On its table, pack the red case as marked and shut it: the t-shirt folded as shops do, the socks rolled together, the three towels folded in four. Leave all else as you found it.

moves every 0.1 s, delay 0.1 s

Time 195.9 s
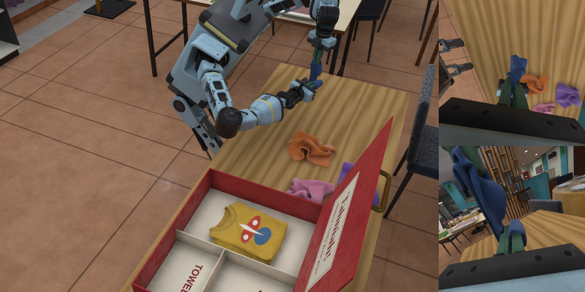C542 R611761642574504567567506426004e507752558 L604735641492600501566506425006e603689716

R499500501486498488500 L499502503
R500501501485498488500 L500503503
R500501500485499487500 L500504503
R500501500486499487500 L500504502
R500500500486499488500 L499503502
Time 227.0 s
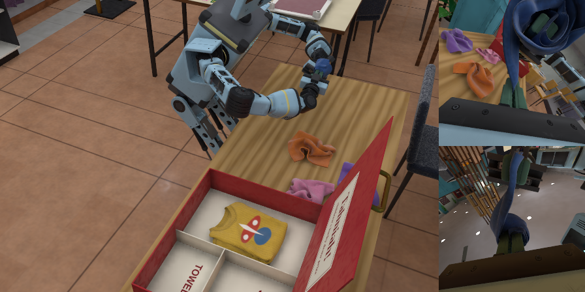C542 R610736636541474587409492541004e518729560 L600760632463516408418449524003e620760759

R500501500501499503500 L495492513513502512500
R500501499502498506500 L494491513513502512500
R500501500503498508500 L494491512513503512500
R500502500503498508500 L494491510512503513500
R500501500503498508500 L494490508511501514500
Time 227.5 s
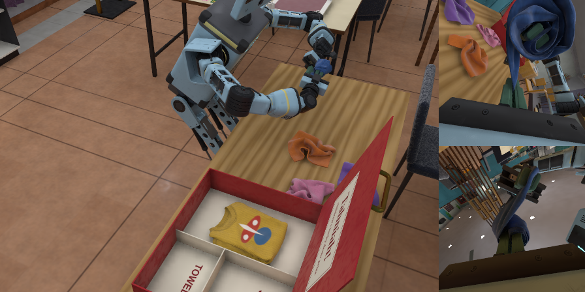C542 R610737636542476588409481538004e518728560 L597755639454528416433426511003e623747762

R500501500503498508500 L493489506509500514500
R500501500503498508500e501493501 L493490505508499515500
R500502500503498508500 L494489503508498516500
R500501500503498509500 L494489501508498516500
R500502500504498509500 L494490499507497516500
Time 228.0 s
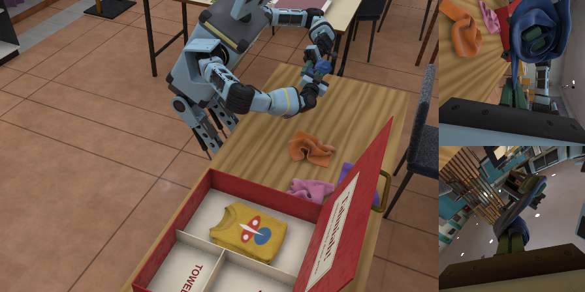C542 R610737636542478588412466534004e518725560 L593749642448527419458409497003e624742763

R500501500504498508500 L495489498506496516500
R500501500503498508500 L496489498506496516500
R500501500503498509500 L497489499507497515500
R500501500503498509500 L498488498507497515500
R500502500503498509500 L499488498507496516500
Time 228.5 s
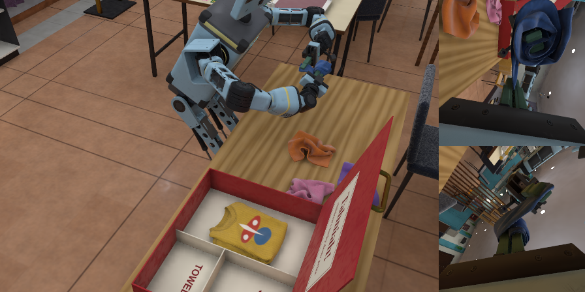C542 R610738636542480588418449528004e518723560 L591743641446521419487402484003e624740762

R500502500503498508500 L499489498507496516500
R500501500504498508500 L500490497506497516500
R500501499504498509500 L501490497506497516500
R500502499503499509500 L502490497507497516500
R500501500503499508500e501492502 L503490497507497516500
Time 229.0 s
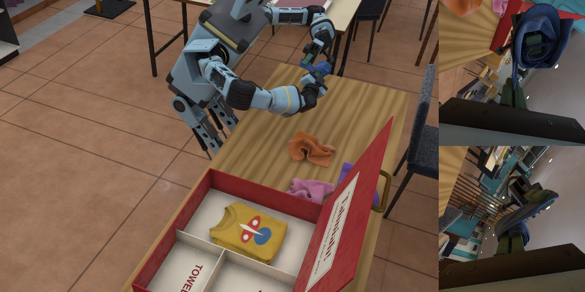C542 R610739636542482589427435522004e518721561 L591737639446514417519406472003e624738761

R500501500503498508500 L504491496507497516500
R500501500503498509500 L504491496507497516500
R500502500503499509500 L505492496507497516500
R500502500504499509500 L505492496507497516500
R500502500504499509500 L506493496506498516500
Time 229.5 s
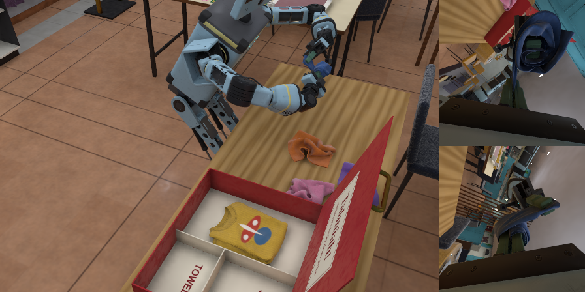C542 R610740636543485589439423516004e519718562 L593733637447508415549421463003e624736760

R500501500503499508500 L507494496506498515500
R500501500502499506500 L505495497505498512500
R500501500502499505500 L503496498504498508500
R500500500 L502499499502499504500
L501500500
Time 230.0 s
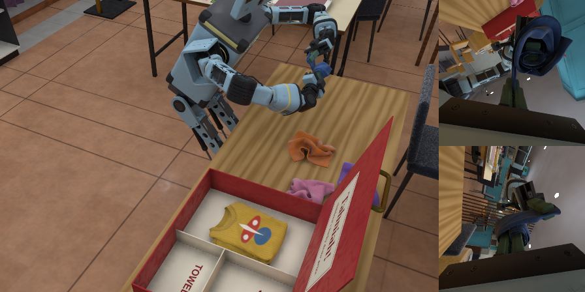C542 R610740636543486589449415511004e519717562 L596730636449503414566437459003e624735760

hold
hold
R500500500501500502500 L501499499501500504500
R500500500501499504500 L503498499503499507500
R500501500502499506500 L505497498505498511500
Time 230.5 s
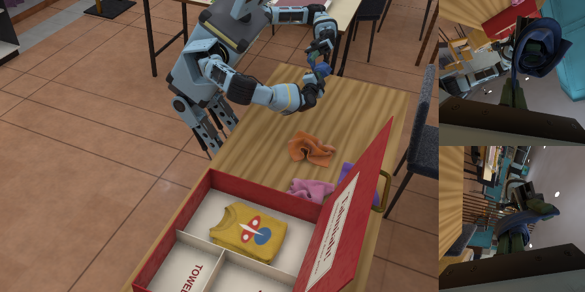C542 R610740636543486589450414511004e519716562 L596730635449502414569441458003e624735759

R500501500503499507500 L507496497506498515500
R500502500504499509500 L508497496507498517500
R501502500504498509500 L509497495507498517500
R500501500503498509500 L509497496507498516500
R500501500503499509500e499503499 L509498497507498516500
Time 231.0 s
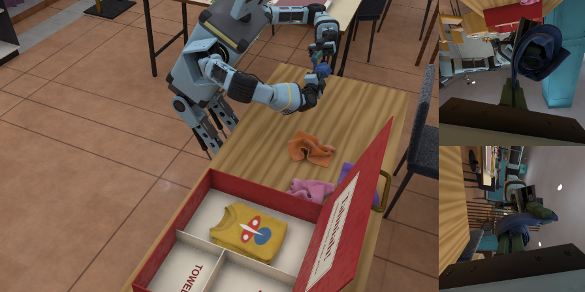C542 R610741636542488590464407505004e520715563 L601728634453498412584468456003e624734759

R500501500504499509500 L509499497507498516500
R500502499504499509500 L509501496507498516500
R500501500504499509500 L508500496507498516500
R500501500504499510500 L508501497508498517500
R500501500504499510500 L509502497508498517500
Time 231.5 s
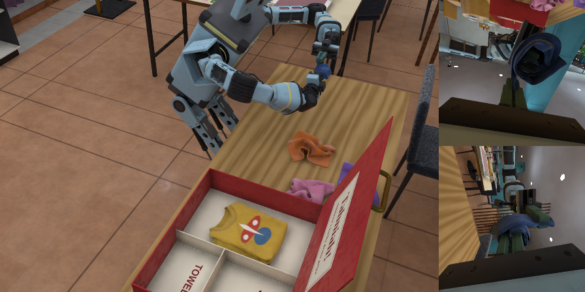C542 R610742636542490590481402498004e520715563 L605728632457495410590502457003e625734758

R500502500503499509500 L509503497507499516500
R500502500503499509500 L508503497507499516500
R500501500504500509500e497503498 L508503497507498516500
R500501500504500510500 L507504498507498516500
R500501500504499510500 L507505498507499517500
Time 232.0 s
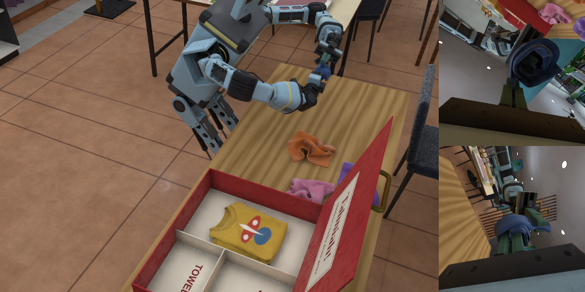C542 R610742636543492590499400492004e520713563 L610729630462494408586535462003e625733758

R500501500504499509500 L508505498507499517500
R500501500504499509500 L507506498507499516500
R500501500504499510500e499502499 L506506498507499516500
R500501500504500510500 L505506498508499516500
R500502500504500509500 L505507499508499516500
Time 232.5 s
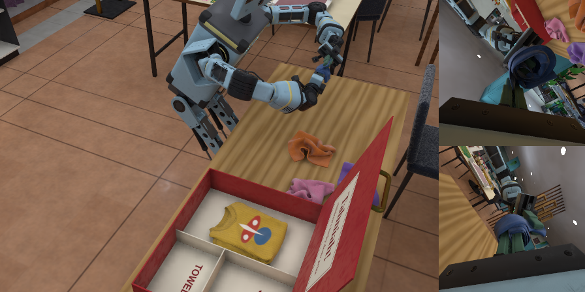C542 R610743636543495590518403486004e520713563 L614732629465494406570565470003e625732757

R500501500504500509500 L505507499507499516500
R500501500504500510500 L505507499507499517500
R499501500504499510500 L504507499507500517500
R499501500504499510500 L503507499507500516500
R500501500504500509500e499502499 L503507499507500516500
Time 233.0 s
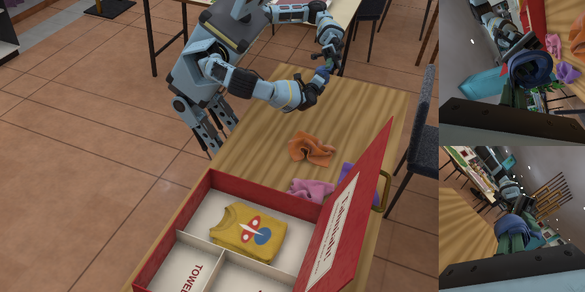C542 R610744636543497590536409479004e520711564 L616736629468496405545587481003e625730757

R500501500504500509500e498507497 L503507500508499516500
R500502499504500510500 L502508500508499516500
R500501500504500510500 L501508500507500516500
R500501501504500509500 L501508500507500516500
R500501500503500507500 L501506500506500513500
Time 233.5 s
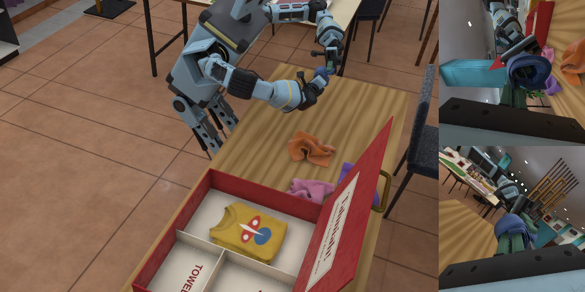C542 R610744636543499590552419474004e520712564 L617740629470498405516599493003e624728756

R500500500502500505500 L500504500504500509500
hold
R500499500501500501500 L500502501
hold
L500501500
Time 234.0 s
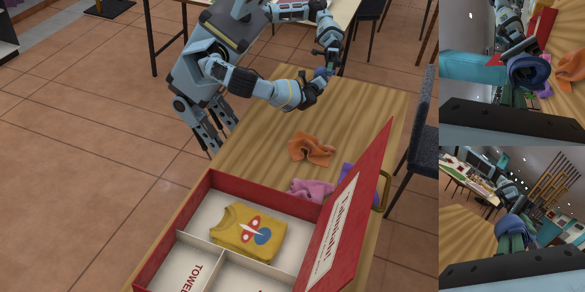C542 R610745636543500590558423472004e520710564 L618742629470499405505600498003e624727756

hold
hold
hold
hold
hold
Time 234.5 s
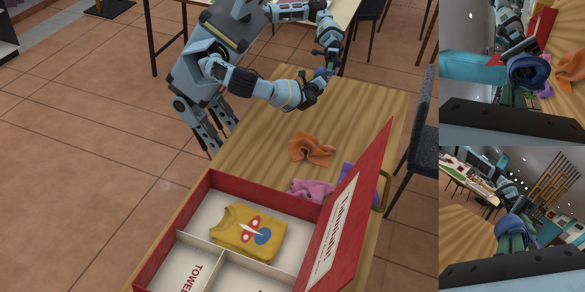C542 R610745636543499590558423472004e520710564 L618742629470499405505600498003e624727756

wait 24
R500500499502500502500 L500502500501500502500
R500500499503500505500e498504498 L500503500502500503500
R500499499505500509500 L500505500503500505500
R500499499507500512500e499502499 L500506500504501506500
R500499500507500513500 L500506500504501507500
